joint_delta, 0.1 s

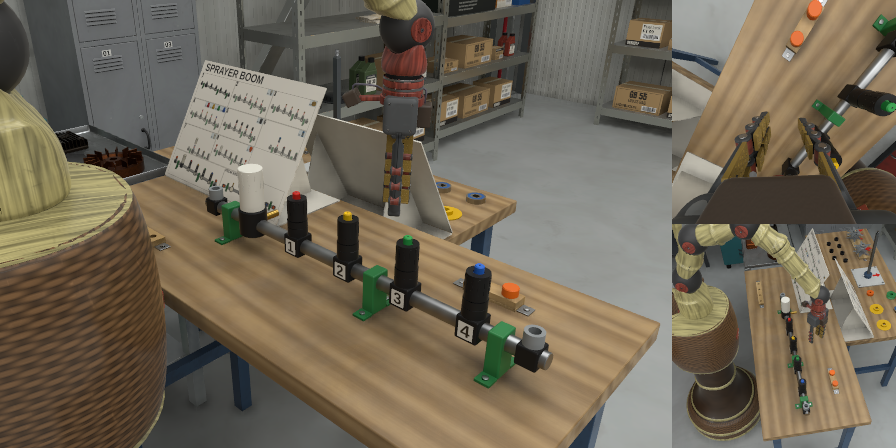R joints 6 23 34 86 1 37 35, 604 -61 149, -2 1 -100, -67 -75 1, 45. Torso joints 313. Base. Camera -4 -799 558, 50 75 -43, 83 -55 0

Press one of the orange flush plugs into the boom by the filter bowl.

R536558489444498503291500 B500500500
